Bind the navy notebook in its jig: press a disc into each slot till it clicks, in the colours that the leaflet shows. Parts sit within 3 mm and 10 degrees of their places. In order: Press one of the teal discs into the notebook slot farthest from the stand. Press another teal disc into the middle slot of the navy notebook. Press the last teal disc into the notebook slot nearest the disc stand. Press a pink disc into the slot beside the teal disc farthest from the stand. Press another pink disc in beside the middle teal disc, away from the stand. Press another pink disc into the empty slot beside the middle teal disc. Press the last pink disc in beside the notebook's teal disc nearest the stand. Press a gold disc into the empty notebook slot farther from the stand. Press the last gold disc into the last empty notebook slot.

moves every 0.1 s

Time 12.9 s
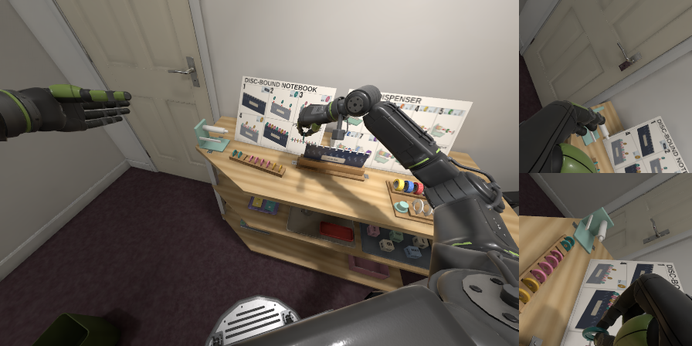C546 R546591386503592538411485543000t513541623i516554625m506545563r490543556l478542550e607574301 L429539342578520559562466430096t515512623i521394624m504394625r487393622l472396602e376575252

R552498491497498501500
R552499491496498501500
R552499491496497501500
R552499491497497501500
R552499490497498501500t508524490
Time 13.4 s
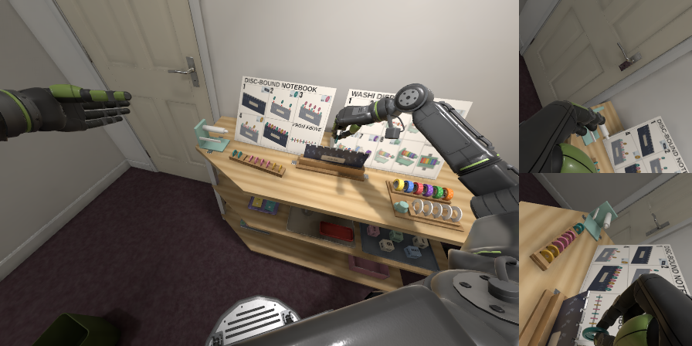C546 R575591381499595533409486540000t513541623i516554625m506545563r490543556l478542550e618568289 L429539342578520559562466430096t515512623i521394624m504394625r487393622l472396602e376575252

R552499490497498501500
R550499491497498501500
R546501492497498500500
R532507494
R516512496e503498495
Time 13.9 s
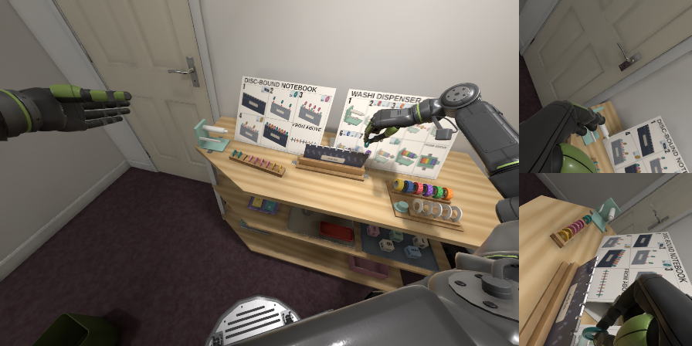C546 R600592376497596528408486537000t513541624i516554625m506545563r490543556l478542550e621565285 L429539342578520559562466430096t515512623i521394624m504394625r487393622l472396602e375575252

R506510498t509524489e502498498
R501502499500500500500
hold
hold
hold
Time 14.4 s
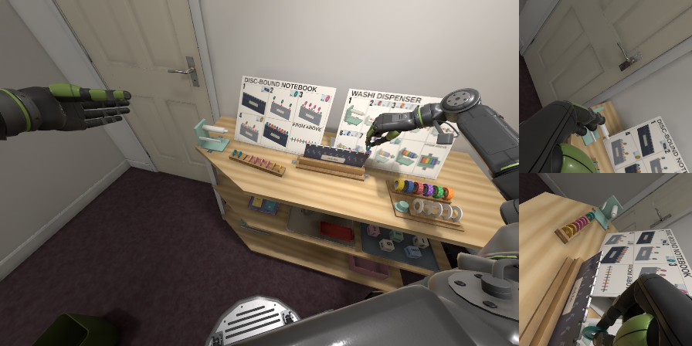C546 R601595376497596528408486537000t514541624i516554625m506545563r490543556l478542550e622564284 L429538342578520559562466430096t515512623i521394624m504394625r487393622l472396602e376575252

hold
R498499499
R497499498
hold
hold
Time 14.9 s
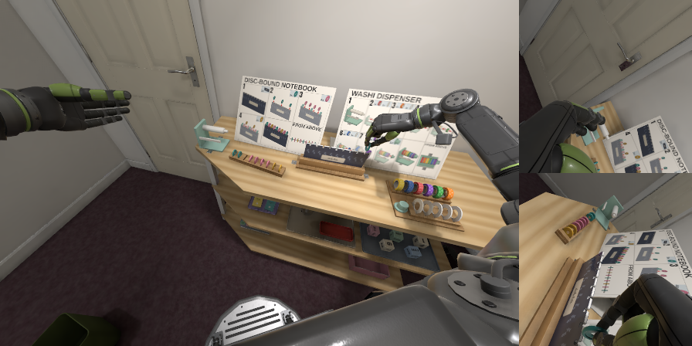C546 R601595376497596528408486537000t514541624i516554625m506545563r490543556l478542550e622564284 L429538342578520559562466430096t515512623i521394624m504394625r487393622l472396602e376575252

R499498499
hold
R500500499
R501503500500501499500
R501506501499501499500
R500507501499501499500
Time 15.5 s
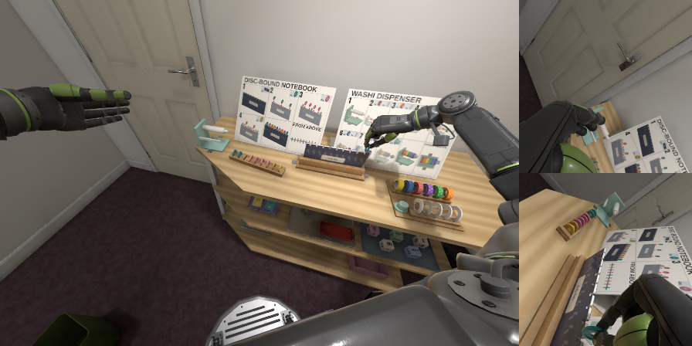C546 R601597376498596527408487538000t514541624i516554625m506545563r490543556l478542550e622565284 L429538342578520559562466430096t515512623i521394624m504394625r487393622l472396602e376575252

R500506501
R500506500
R500505499
hold
hold
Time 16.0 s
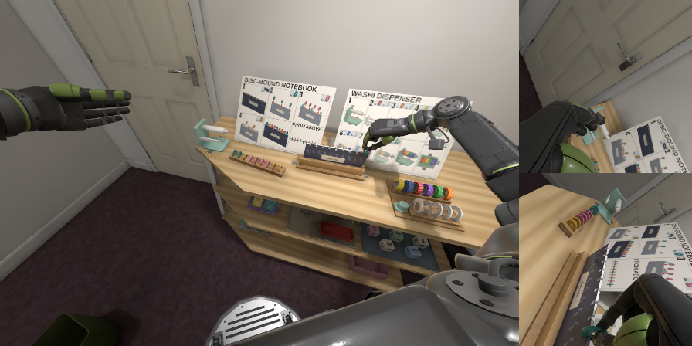C546 R601600377498596527409488539000t514541624i516554625m506545563r490543556l478542550e621566284 L429538342578520559562466430096t515512623i521394624m504394625r487393622l472396602e376575252

hold
R499502499t509524489i504478490
R499504499
R499503499
hold
R499503499
